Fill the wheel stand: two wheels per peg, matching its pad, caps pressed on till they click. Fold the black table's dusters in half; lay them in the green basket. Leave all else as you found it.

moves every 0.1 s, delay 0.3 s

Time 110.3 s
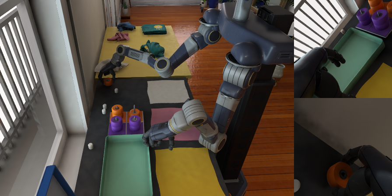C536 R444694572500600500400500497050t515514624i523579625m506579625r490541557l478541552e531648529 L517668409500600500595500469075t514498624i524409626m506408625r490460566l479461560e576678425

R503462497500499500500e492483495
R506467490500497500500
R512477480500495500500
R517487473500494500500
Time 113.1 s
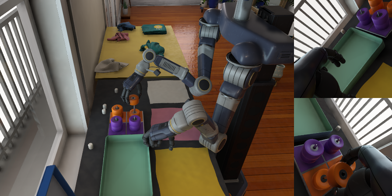C536 R489674490500600500419500442050t515514624i523579625m506579625r489542556l478541551e575657495 L517668408500600500595500469075t514498624i524409626m506408625r490460566l479461560e576678425

hold
R501502501
R501505502
R501506502
R501506501
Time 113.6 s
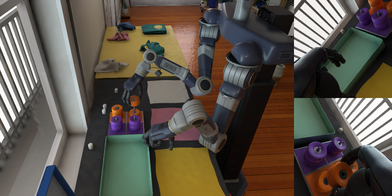C536 R489674489500600500419500441050t515514624i523579625m506579625r489542556l478541551e575658495 L517668409500600500595500469075t514498624i524409626m506408625r490460566l479461560e576678425

R501506501
R501506501
R501505501
R501506501
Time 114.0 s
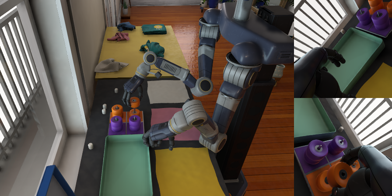C536 R489677489500600500419500441050t515514624i523579625m506579625r489542556l478541551e576659496 L517668409500600500595500469075t514498624i524409626m506408625r490460566l479461560e576678425

R501508501
R501510501
R501512501
R501514501e505504503
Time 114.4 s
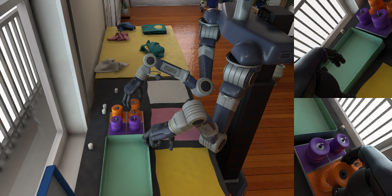C536 R489680489500600500419500441050t515514624i523579625m506579625r489542556l478541551e577661497 L517668408500600500595500469075t514498624i524409626m506408625r490460566l479461560e576678425

R501513501t503518497i500490499m499492499r500501500e505503502
R501510501
hold
hold
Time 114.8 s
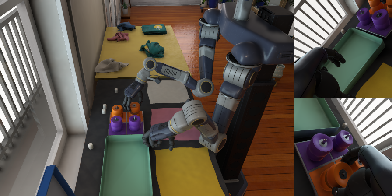C536 R489686489500600500419500441050t515514624i524579625m506579625r489542556l478541551e580663499 L517668408500600500595500469075t514498624i524409626m506408625r490460566l479461560e576678425

R501500501
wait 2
Rt500518497i499490499
Rt500509499i499495499m500496499
Rt501500500i500499500m500499500
Rt500499500i500501500m500501500
Rt500497500i500503500m500503500
Rt500497500i500504500m500504500
Rt500492500i500508500m500508500r500499502l500499501
